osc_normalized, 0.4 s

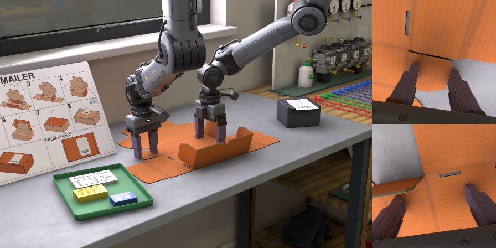R 389 -42 15, 0 0 -100, -98 -20 0, 94. L 378 184 17, 1 -5 -100, -20 98 -5, 47. Base. Camera -1127 787 659, 85 -42 -32, -44 -90 -1

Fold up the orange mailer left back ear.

[0.000, 0.000, 0.000, 0.000, 0.000, 0.000, -0.99, 0.017, -0.065, 0.173, 0.003, 0.006, -0.002, 0.05, 0.000, 0.000, 0.000]
